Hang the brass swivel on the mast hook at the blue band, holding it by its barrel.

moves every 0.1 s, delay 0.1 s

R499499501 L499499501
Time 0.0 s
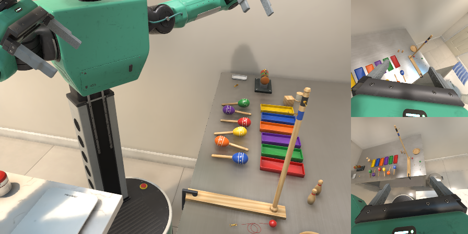C533 R443552385573568499487512402110e341578360 L563546472532566431421478442110e558555590

R506499500501501500500
R518499499503504499500
R530501498509510499500
R537504498515517498500
R539507498519521496500
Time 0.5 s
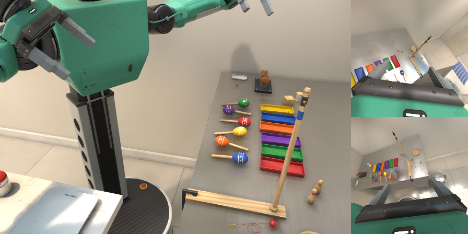C533 R452553384573568498477522405110e349578357 L563546472532566432422478442110e558554590

R537510499521523495500
R535513499522524495500
R535515498521523495496
R537519497522523496500
R537522497522522496488
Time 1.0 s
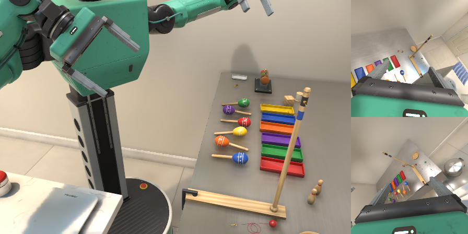C533 R473559383577563492446556437106e366582353 L563546472532566432422478442110e558555590

R537525497522521496500
R537527497523521497490
R536529497523521498500
R536531496524521499491
R535533496523521500500
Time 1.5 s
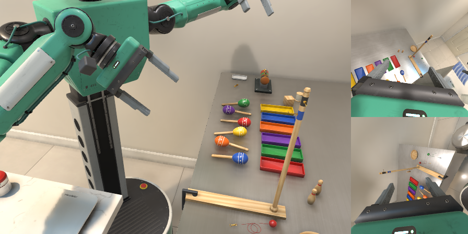C533 R493574381576564489435576490079e383593354 L563546472532566432422478442110e558554590

R535536495524521501490
R534537495523521502500
R533538495523521504490
R532540496523521506500
R531541495522521507490
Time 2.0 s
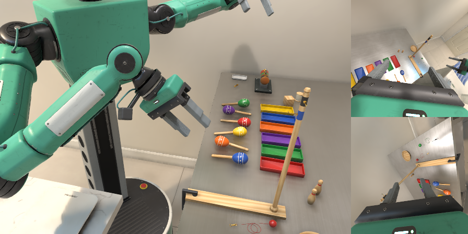C533 R513594378569572490440564547059e400606360 L563546472532566432422478442110e558555590

R529542495521521508500
R528543495520521510490
R526544495519521511500
R525544495519522512493
R524546495518523513500
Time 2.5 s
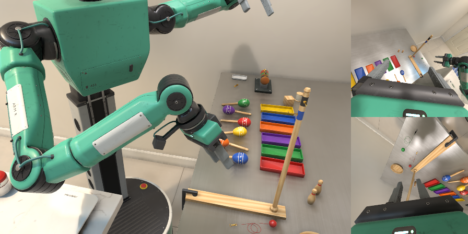C533 R529617375552585496458529586032e417614370 L563546472532566432422478442110e558554590

R524548495516524512500
R522549495512521510500
R519547496509516507500
R515540497505510504500
R510530497502505502497
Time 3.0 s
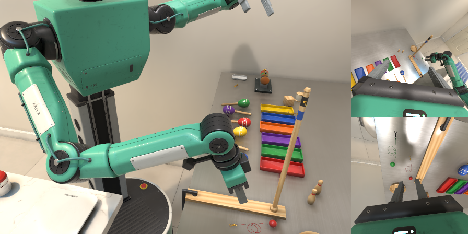C533 R541643373535594503490501599032e432618380 L563547472532566432422478442110e558554590

R505518498500502500497
hold
hold
R498498500500500500500
hold
R499499500
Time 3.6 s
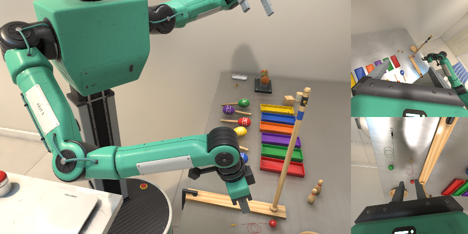C533 R543650372534594502492500600029e435619383 L563546472532566431421478442110e558554590

hold
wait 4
R497498500
hold
hold
hold
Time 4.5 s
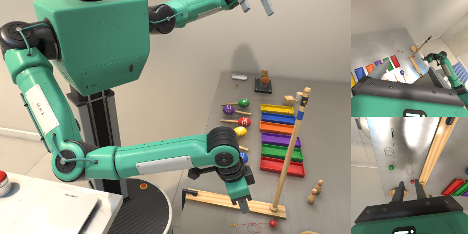C533 R543650372534594502492500600029e434619383 L563546472532566431422478442110e558554590

R497505504
R496513508500500500497
R496522509
R497527507
R497531504
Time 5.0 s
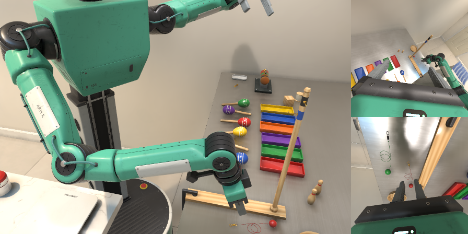C533 R542657375534594502492500600026e433622384 L563546472532566431422478442110e558554590

R498530502501500499500
R498525501
R499517501500500500497
R499508500499500500497
hold
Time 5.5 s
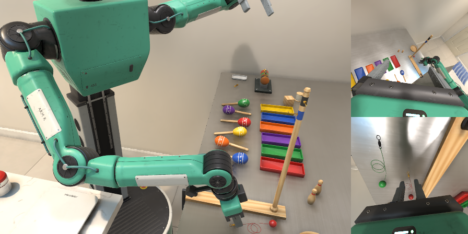C533 R542670376534594503492500600023e431627388 L563546472532566432422478442110e558554590

R498499500
hold
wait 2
R498504500500500500497
R498509501
R498510501
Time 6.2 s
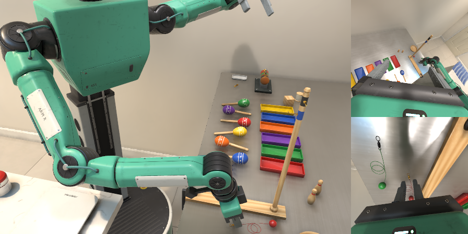C533 R542672376534594503492500600020e431627388 L563546472532566431422478442110e558554590

R499507501
R499504500
R498503500
R498501500
hold
R498500500501500500480
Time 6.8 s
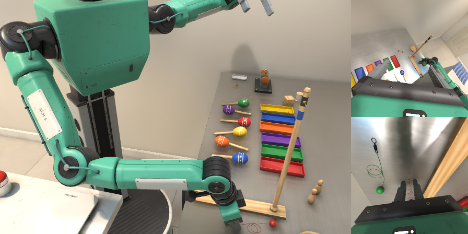C533 R542675376534594502492500600020e431628389 L563546472532566431422478442110e558554590

hold
hold
hold
hold
hold
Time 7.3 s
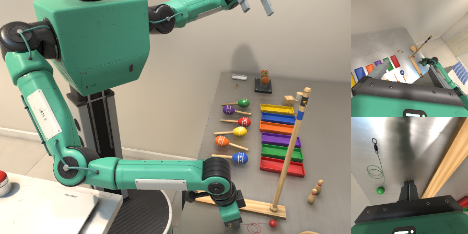C533 R542675376534594503492499600004e431628389 L563546472532566431421478442110e558554590

hold
R499498500499499499500
R499495501498497498500
R500490501496493494500
R502484501494487490500
R503479501490482487500
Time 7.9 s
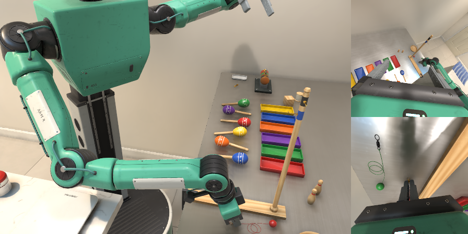C533 R542671377541591502482506598004e428629387 L563546472532566431422478442110e558554590

R504474501487479485500
R505469502484477484500
R506464503483477484500
R507462504481479485500
R508461504480480485500
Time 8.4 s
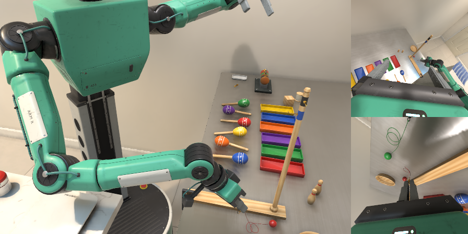C533 R545657378562579499454538580004e420629382 L563546472532566431421478442110e558554590

R509461504479481485500
R508461503479481486500
R508460504478482487500
R507460503477483490500
R507460504477484494500e505475484
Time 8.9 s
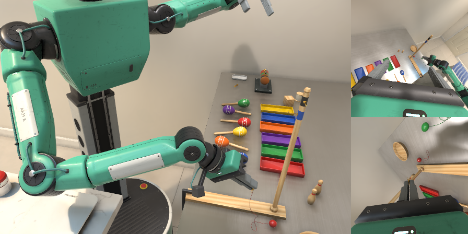C533 R550637380580560496446575539004e416624376 L563546472532566431421478442110e558554590

R506460503477484498500e508468482
R504461503477484500500e509466483
R503461503477484501500e509465484
R501460502477484501500e508464485
R500459501477484501500e507462486
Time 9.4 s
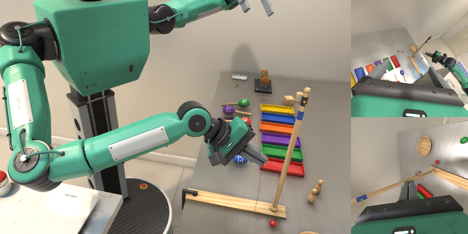C533 R554616381583556496444582487004e419609367 L563547472532566432422478442110e558554590

R499460501477484501500
R499461500477484501500
R499463500477484501500
R498466501477484501500
R498472501477484500500
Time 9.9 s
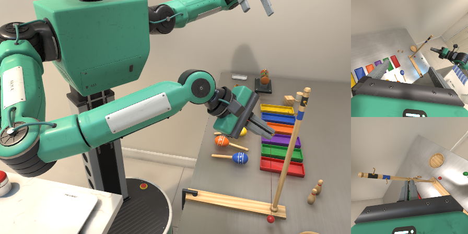C533 R554596381582556496453564439004e421589361 L563546472532566431422478442110e558554590

R498477501477484500500
R498482500479485501500e500474496
R498486500481487501500
R498492500486491500500
R498497501491494500500
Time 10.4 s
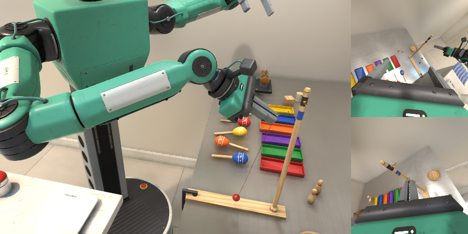C533 R554586381583556496473533410003e421576358 L563546472532566431422478442110e558554590

R499498500
R499498500499499500500
hold
hold
hold
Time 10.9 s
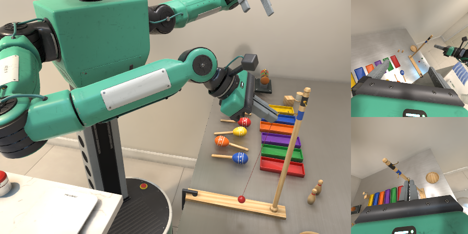C533 R554586381583556496476528407003e421574358 L563546472532566432422478442110e558554590

hold
hold
R498499500
hold
hold
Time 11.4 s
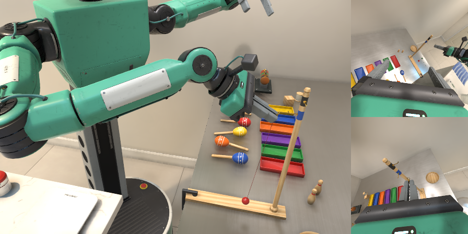C533 R554586381583556496476528407003e421574358 L563546472532566431422478442110e558554590

hold
hold
hold
hold
hold
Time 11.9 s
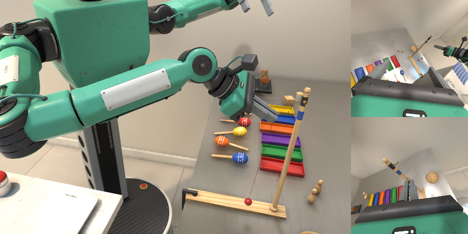C533 R554586381583556496476528407003e421574358 L563546472532566431422478442110e558554590

hold
hold
hold
hold
hold
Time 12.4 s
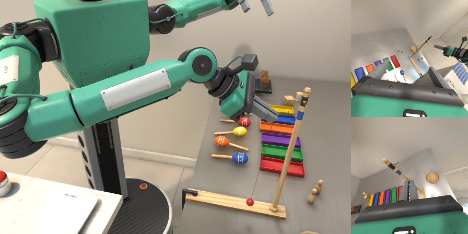C533 R554586381583556496476528407003e421574358 L563546472532566431422478442110e558554590

hold
R501500505
R504502510
R507503514
R508503516
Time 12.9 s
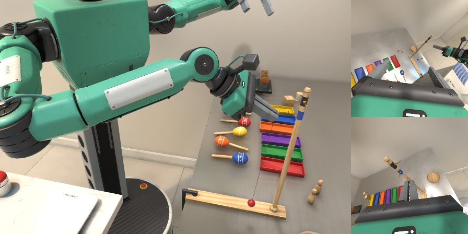C533 R556587384583556496476528407003e423574359 L563546472532566432422478442110e558554590

R507503516
R506503513
R504501510
R502500507
R500500504
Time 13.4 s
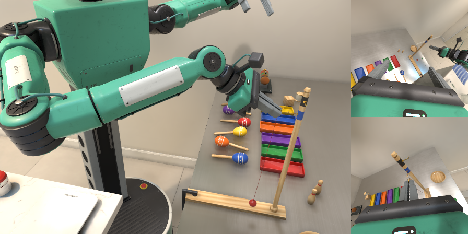C533 R560589391583556496476528407003e428576362 L563546472532566431422478442110e558554590

hold
hold
hold
hold
hold
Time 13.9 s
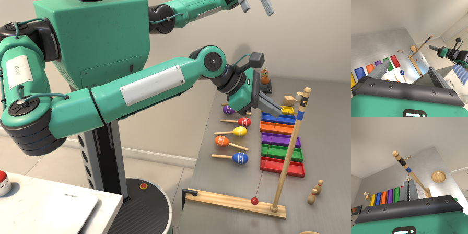C533 R560589391583556496476528407003e429576362 L563546472532566432422478442110e558554590

hold
hold
hold
hold
R501499500
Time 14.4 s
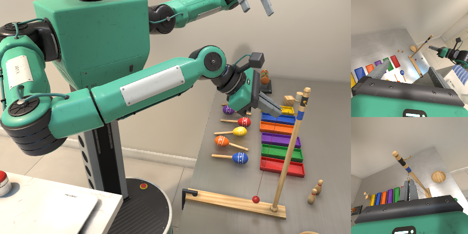C533 R560589391583556496476528407003e429576362 L563546472532566431422478442110e558554590

R504500500
R506502501
R507503500
R504503500
R501503500
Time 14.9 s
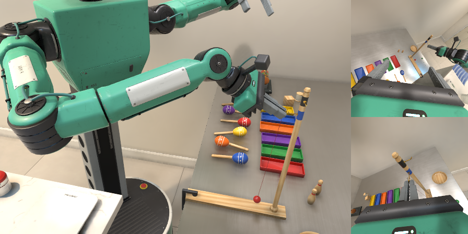C533 R564590391583556496476528407003e431576363 L563546472532566431422478442110e558554590

R500502500
R500502500
R501502500
R501502500
R501501499
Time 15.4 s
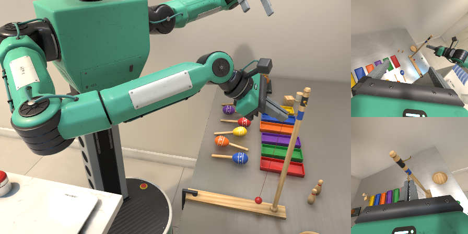C533 R565592391583556496476528407003e432577364 L563546472532566432422478442110e558554590

R502500499
R502499499
R501499499
R500499500
hold
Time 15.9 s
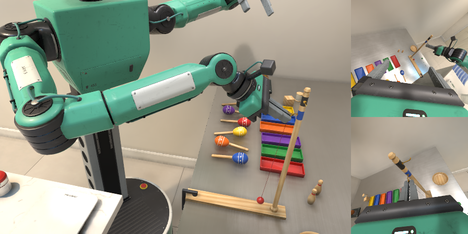C533 R566592391583556496476528407003e433577365 L563546472532566431422478442110e558554590

hold
hold
hold
hold
hold
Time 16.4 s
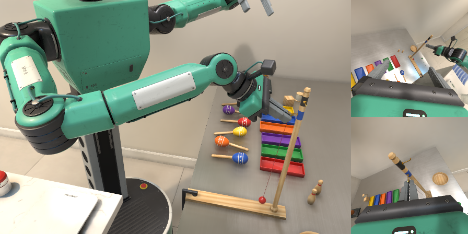C533 R567592391583556496476528407003e434577365 L563546472532566431422478442110e558554590

hold
hold
hold
R498499500500500500513
hold
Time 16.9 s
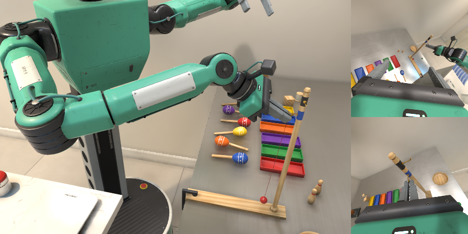C533 R567592391583556496476528407003e434577365 L563546472532566431422478442110e558554590

hold
hold
R498499500500500500508
hold
R498499500499500500510
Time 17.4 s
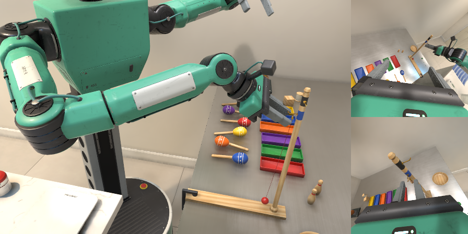C533 R567593391583556496476528407024e433577365 L563546472532566431422478442110e558554590

R496497501
R492495501500500500528
R485492501
R479490501500500500535
R474487501e483492490
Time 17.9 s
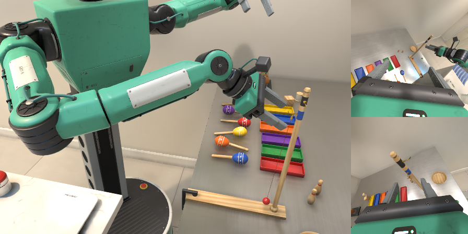C533 R563590391583556496476528407072e431577364 L563546472532566431422478442110e558554590

R471485501500500500527
R472486502
R476488502
R484492501
hold
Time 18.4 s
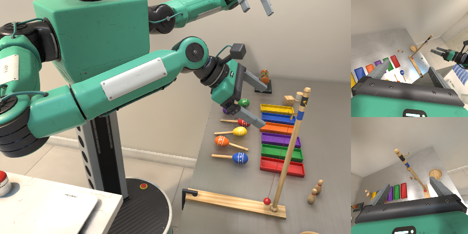C533 R550584392583556496476528407110e421574358 L563546472532566431421478442110e558554590

hold
hold
hold
hold
hold
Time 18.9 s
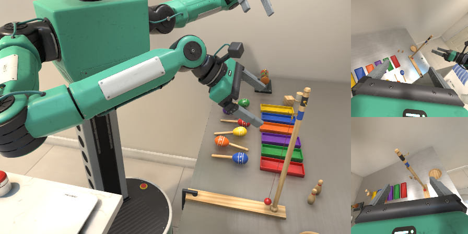C533 R549584392582556496476528407110e420573358 L563546472532566431422478442110e558555590

hold
R498499500
hold
hold
hold
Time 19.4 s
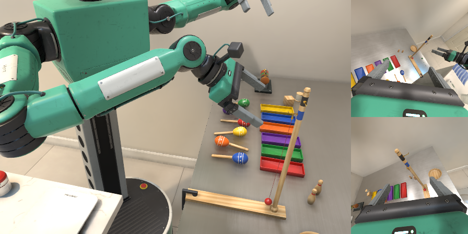C533 R549584391583556496476528407110e420573358 L563546472532566431422478442110e558554590

hold
hold
hold
hold
hold
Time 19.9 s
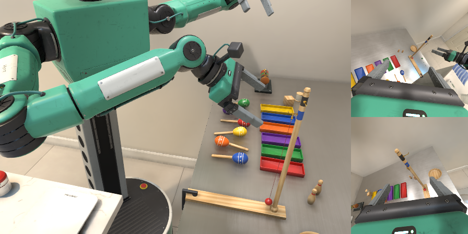C533 R549584391583556496476528407110e420573358 L563546472532566431422478442110e558554590

hold
hold
hold
hold
hold
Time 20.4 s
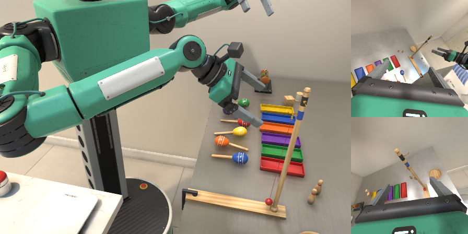C533 R549584391583556496476528407110e420573358 L563546472532566431422478442110e558554590

hold
hold
hold
hold
hold
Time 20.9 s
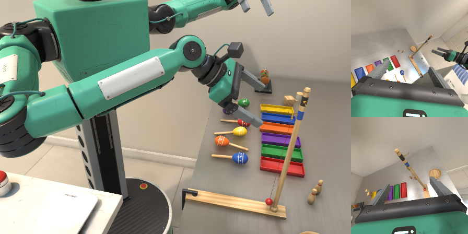C533 R549584391583556496476528407110e420573358 L563546472532566431422478442110e558554590

hold
hold
hold
hold
hold
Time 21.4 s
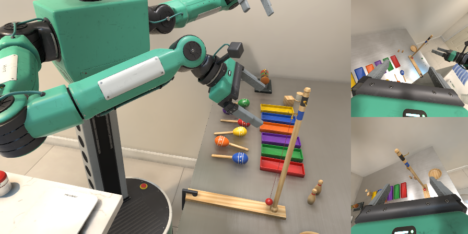C533 R549584391583556496476528407110e420573358 L563546472532566431422478442110e558554590

done
